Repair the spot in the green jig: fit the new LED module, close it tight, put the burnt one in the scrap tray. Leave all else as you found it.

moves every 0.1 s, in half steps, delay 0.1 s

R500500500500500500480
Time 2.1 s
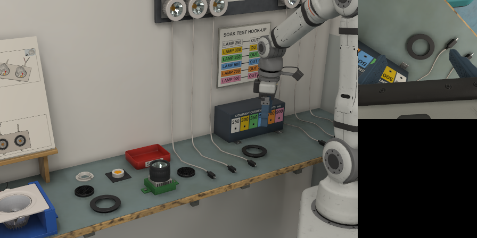C522 R575653615500600500472500404110e609545543

R494500496500506500500
R486500490500514500500
R468498478500532500500
R448498464500552500500
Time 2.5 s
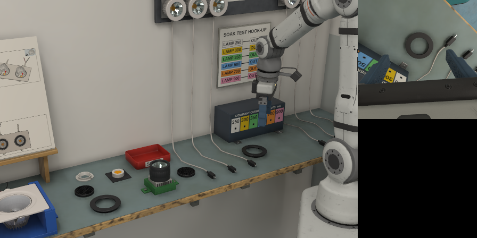C522 R573653613500600500465500406094e609545542

R429498452500570500500
R415498442500584500500
R406496436499594503500
R403496433499598503500
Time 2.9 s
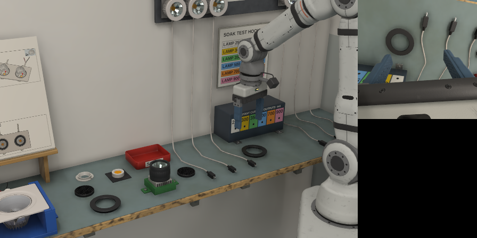C522 R556652602501600500421501439090e607545540

R403496433499598503500
R400498432498598501500
R402498431498598501500
R401496434499598503500
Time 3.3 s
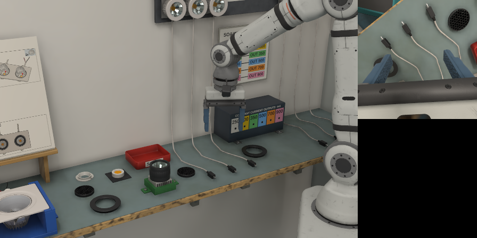C522 R535652588501600500400501507090e602546540

R403496433499598503500
R401498434498598501500
R401498434498598501500
R401498434501598502500
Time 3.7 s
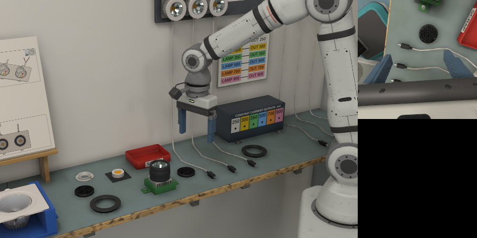C522 R515651574501600500430500571090e592547541

R411496439501588502500
R423498447498576501500
R441498462498558501500
R461498476499538503500
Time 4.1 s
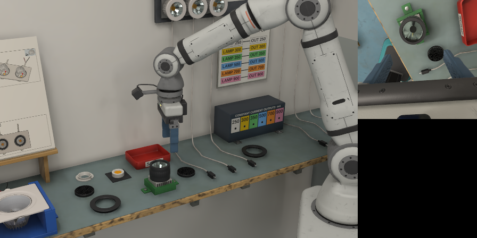C522 R497650562501600500484500599090e579551540

R480498486501520502500
hold
hold
hold
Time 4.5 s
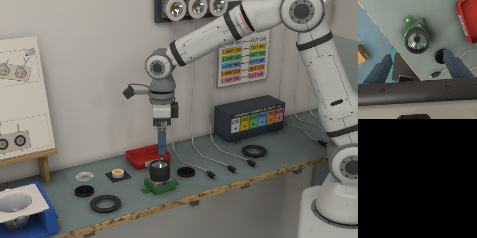C522 R493650559500600501497499600090e576552540

hold
hold
R500514500500500500484
R497530499
R493554498
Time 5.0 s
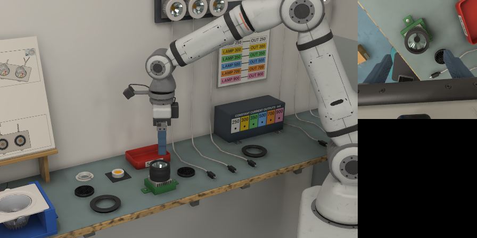C522 R493651559500600500496500600090e575553540

R491572499
R494578500
R498568501
R500548500
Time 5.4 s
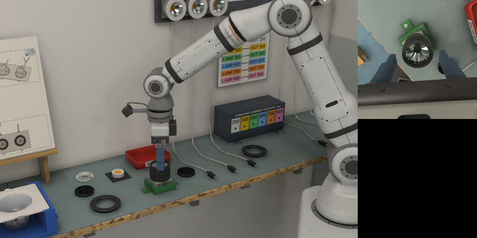C522 R491665559500600500496500600074e568556541

R502530499498500501460
R502514499498500501460
R500504500500500500460
R500500500500500500460
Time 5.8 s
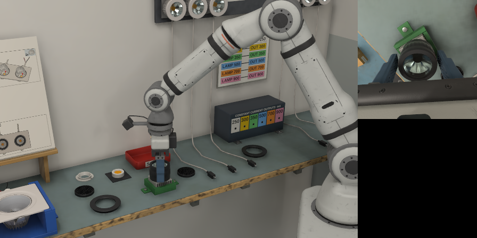C522 R492673559500600500496501600063e565558542

R500500500500500500490
R500500500500500500490
R500500500500492500490
R500500500500450500500
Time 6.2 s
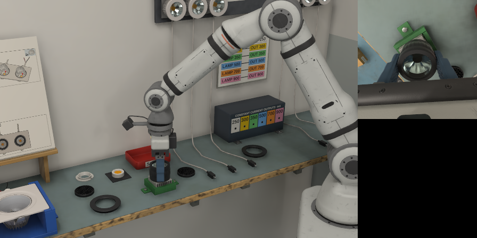C522 R492673559500600500496500600057e564558542

R500500500500404500500
R499500498500382500500
R499500498500378500500
R499500498500378500500
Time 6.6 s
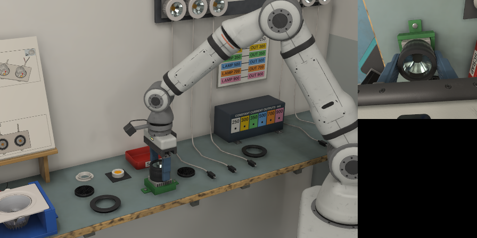C522 R492673559500600500443500582057e564558542

R499500498500380500500
R501500497500380500500
R501500497498380501500
R501500497498380501500
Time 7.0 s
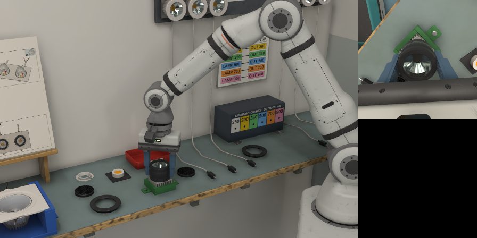C522 R491673559500600501400500507057e565558542

R501500497500378500500
R501500497500378500500
R501500497499380498500
R503500497499380498500
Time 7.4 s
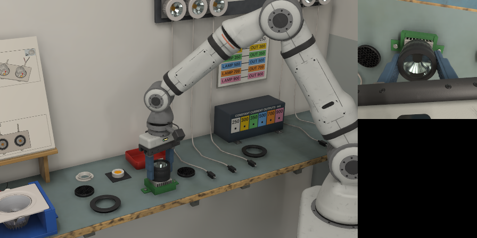C522 R491673559500600501433500426057e565558542

R504500499500380500500
R502500499500380500500
R502500499500380500500
R502500499500378500500
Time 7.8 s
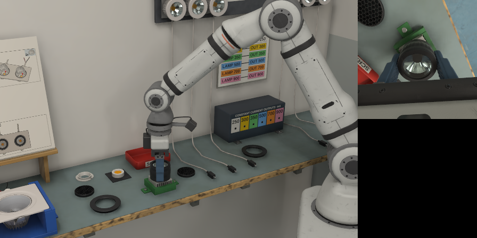C522 R491673559500600500515500401057e565558542

R502500499500378500500
R503500501500380500500
R503500501500380500500
R503500501502380499500
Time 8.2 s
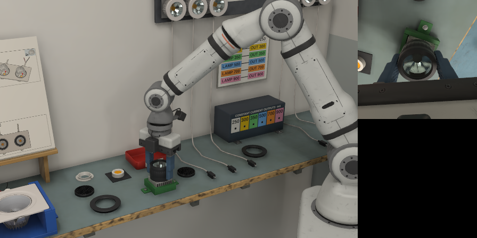C522 R491673559500600500586500450057e565558542

R501500502502378499500
R501500502500378500500
R501498502500388500500
R500500500500430500500
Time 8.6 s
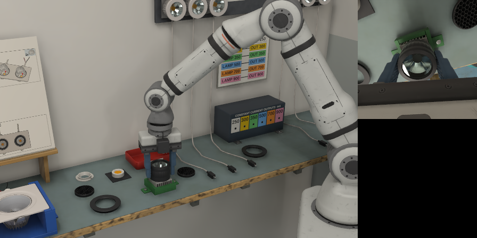C522 R491673559500600500593500536057e565558542

R500500500500474500500
hold
hold
R500500500500500500510
R500500500500500500509
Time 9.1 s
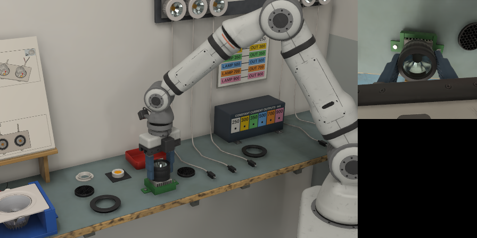C522 R492673559500600500577500563057e565558542

hold
hold
R500498500500508500500
R500498500500550500500
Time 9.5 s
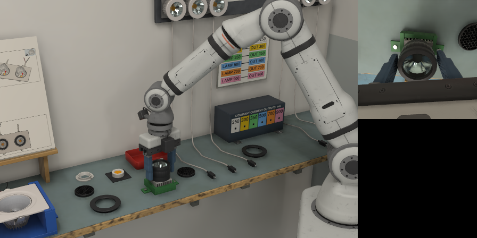C522 R491673559500600500577500563066e565558542

R500500500500594500500
R500500500500616500500
R500500500500620500500
R500498500500622500500
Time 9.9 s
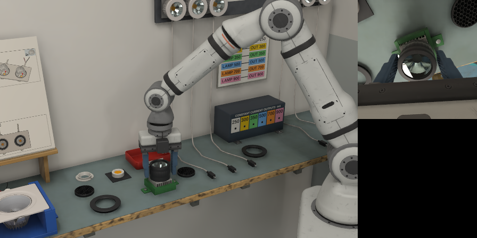C522 R491673559500600500599500511066e565558542

R500500500500622500500
R500500500500620500500
R502500499500620500500
R502500499498622501500
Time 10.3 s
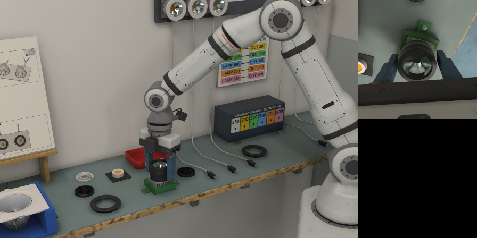C522 R491673559500600500571501429066e565558542

R500500500498622501500
R500500500499620498500
R500498500499620498500
R500498500500622500500
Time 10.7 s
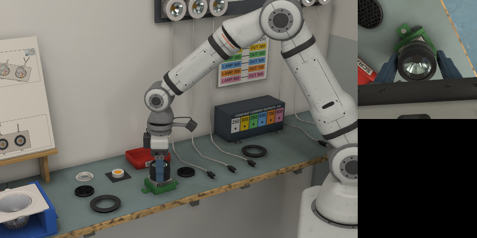C522 R492673559500600500489500401066e565558542

R500498500500622500500
R500500500500620500500
R500500500500620500500
R500500500500622500500
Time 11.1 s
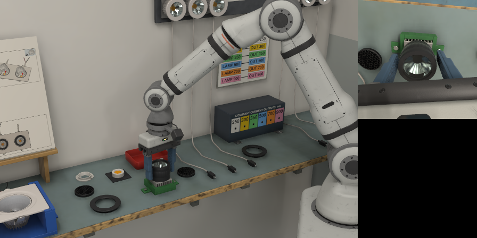C522 R491673559500600500415500447066e565558542

R500500500500622500500
R500500500500620500500
R500500500501620502500
R500500500501620502500
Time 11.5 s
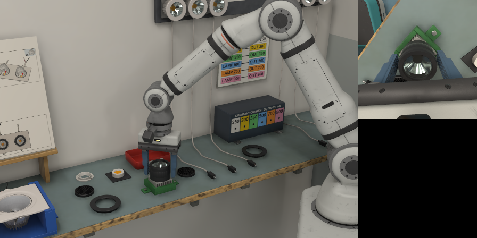C522 R491673559501600500406501533066e564558542

R500498500500612500460
R500498500500572500460
R500500500500528500460
R502500499500504500460
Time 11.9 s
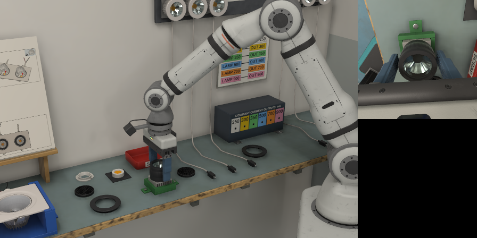C522 R491673559500600500453500588061e565558542

R502500499500500500490
R502500499500498500490
R500500500500490500490
R500500500500450500500
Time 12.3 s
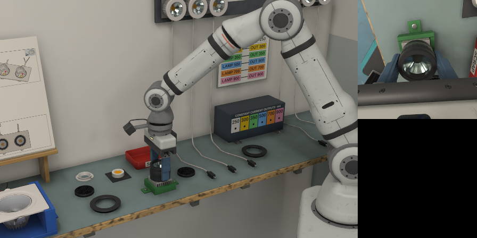C522 R491673559500600500454500589057e565558542

R500500500500406500500
R500500500500384500500
R500500500500380500500
R500500500500378500500
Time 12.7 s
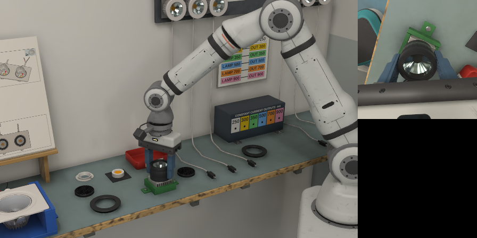C522 R491673559500600500408500540057e565558542

R500500500500378500500
R500500500500380500500
R500500500500380500500
R500500500500378500500
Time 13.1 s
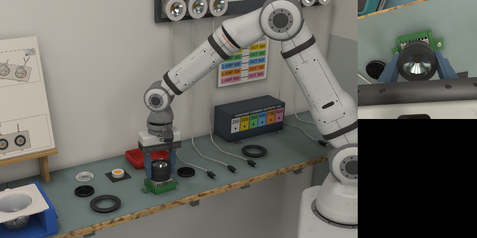C522 R491672559500600500411500454057e565558542

R500500500500378500500
R500500500500380500500
R500500500500380500500
R500500500500378500500
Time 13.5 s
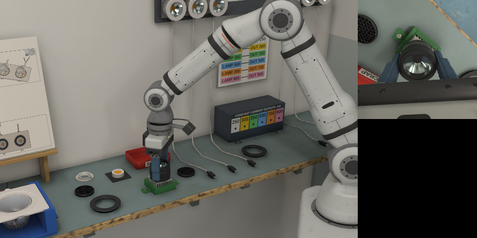C522 R491672559500600500481500402057e565558542

R500500500500378500500
R500500500500380500500
R500500500500380500500
R500500500500378500500
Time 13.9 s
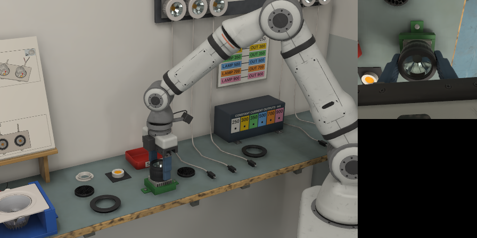C522 R491672559500600500564500424057e565558542

R500500500500378500500
R500500500500378500500
R502500499500380500500
R502500499500380500500
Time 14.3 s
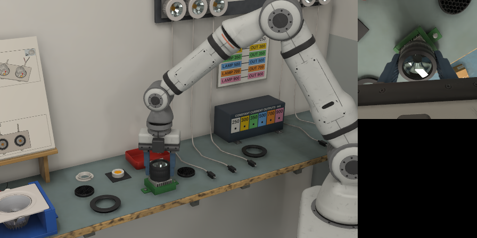C522 R491672559500600500600500503057e565558542

R502500499500386500500
R502500499500428500500
R502500499500474500500
hold
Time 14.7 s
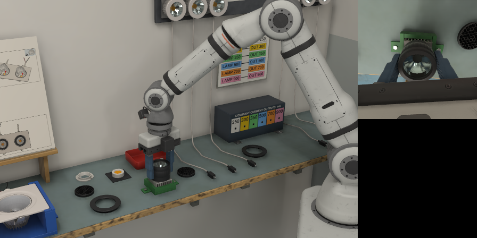C522 R491672559500600500578500563057e565558542

hold
R502500499500500500510
R502500499500500500509
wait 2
R500498500498508501500
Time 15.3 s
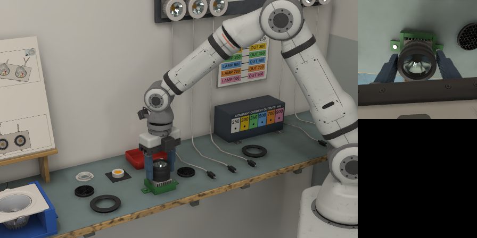C522 R492672559500600500577500564066e565558542

R500498500498550501500
R500500500500596500500
R500500500500618500500
R500500500500620500500
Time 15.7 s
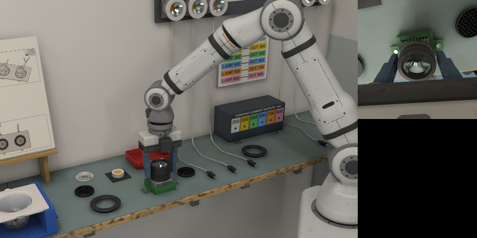C522 R492672559500600500595500532066e565558542

R500500500500620500500
R500500500499620498500
R500500500499622498500
R500500500500622500500
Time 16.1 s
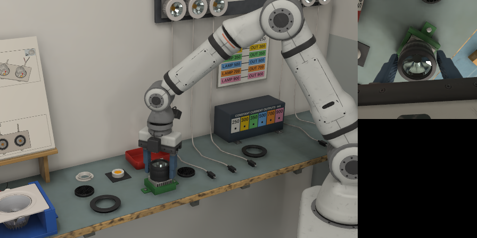C522 R492672559500600500585500447066e565558542

R500500500500620500500
R500498500500620500500
R500498500500622500500
R500500500500622500500
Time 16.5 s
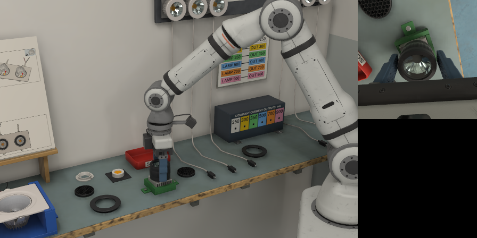C522 R492672559500600500511500401066e565558542

R500500500500620500500
R500500500500620500500
R500498500500622500500
R500500500500622500500
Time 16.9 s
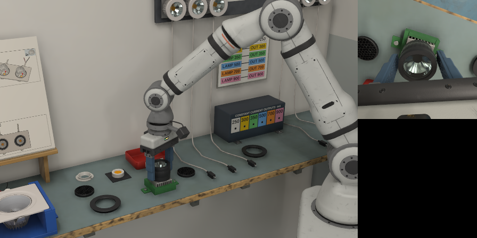C522 R491672559500600500429500429066e565558542

R500500500498620501500
R500500500498620501500
R500498500500622500500
R500500500500622500500
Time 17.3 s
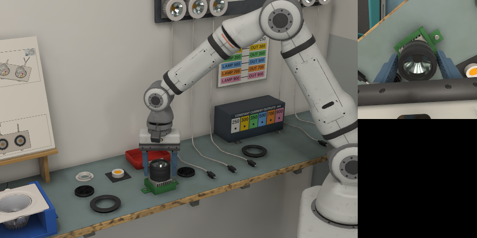C522 R491672559500600500401500511066e565558542

R500500500500620500500
R502500499500612500460
R500498500500572500460
R500500500500526500460
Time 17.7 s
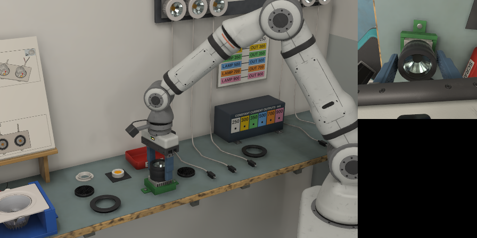C522 R491672559500600500445500583066e565558542

R500500500500504500460
R502500499500500500490
R500500500500500500490
R500500500500490500490
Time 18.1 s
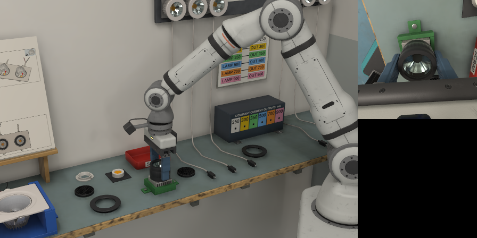C522 R491672559500600500455500589057e565558542

R500500500500450500500
R500500500500406500500
R500500500500384500500
R500500500500378500500
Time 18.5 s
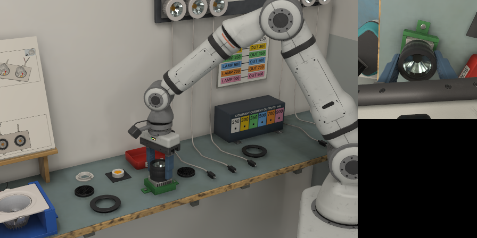C522 R491672559500600500420500560057e565558542

R500500500500378500500
R500500500501380502500
R500500500501380502500
R500500500500378500500
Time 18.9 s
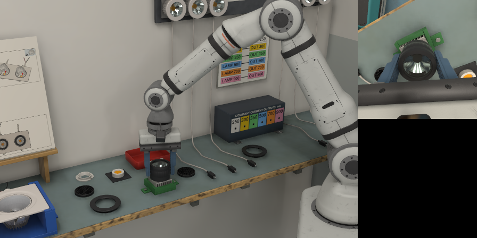C522 R491672559500600500403500475057e565558542

R500500500500378500500
R500500500500380500500
R500500500501380502500
R500500500500378500500
